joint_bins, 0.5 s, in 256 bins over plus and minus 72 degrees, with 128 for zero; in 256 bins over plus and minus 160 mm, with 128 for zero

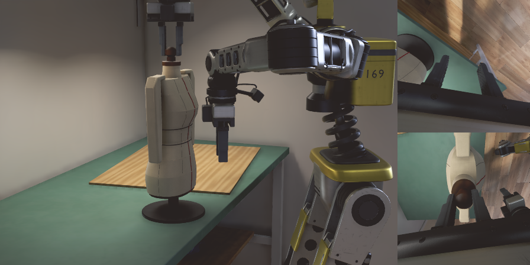R joints 144 -2 -131 72 -25 82 151, 435 13 430, 0 0 -100, -97 23 0, 28. L joints 103 59 -107 133 -89 81 -107, 320 200 206, 0 0 -100, 0 100 0, 52. Torso joints 454. Base. Camera 428 1486 524, -4 -98 -20, -100 4 0

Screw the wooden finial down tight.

127 129 130 128 126 128 122 103 128 128 128 128 128 128 128 121 128 128 128 128
